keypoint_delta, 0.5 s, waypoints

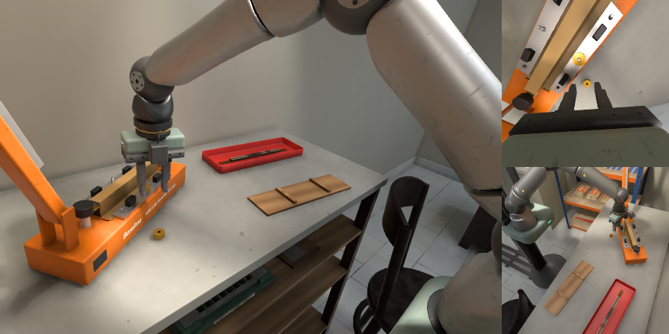R -157 357 566, 0 100 0, 87 0 50, 34. Base. Camera 465, 6 45 89, 99 -13 0

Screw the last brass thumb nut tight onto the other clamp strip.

R518540474541499472460499526 B499500500
